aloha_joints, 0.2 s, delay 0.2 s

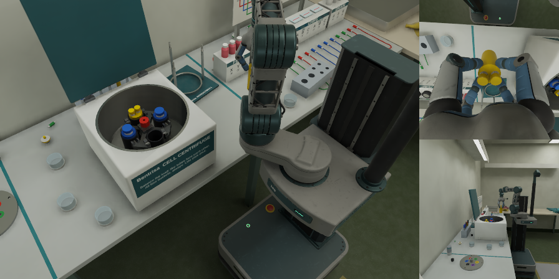R joints 63 68 -16 118 1 78 -89, -30 -337 321, 0 0 -100, 74 -67 0, 43, tips 0 -30 157, 31 0 157, 0 31 157, -31 0 157. Torso joints 591. Base. Camera 668 302 1053, -39 -51 -77, -79 62 -1
[1.104, 1.180, -0.282, 2.053, 0.010, 1.367, -1.556, 0.27, 0.000, -0.030, 0.157, 0.031, 0.000, 0.157, 0.000, 0.031, 0.157, -0.031, 0.000, 0.157, 0.591, 0.000, 0.000, 0.000]

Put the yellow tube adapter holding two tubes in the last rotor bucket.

[0.900, 1.093, -0.324, 1.978, -0.040, 1.489, -1.219, 0.18, 0.000, -0.018, 0.151, 0.011, 0.000, 0.148, 0.000, 0.010, 0.148, -0.011, 0.000, 0.148, 0.591, 0.000, 0.000, 0.000]
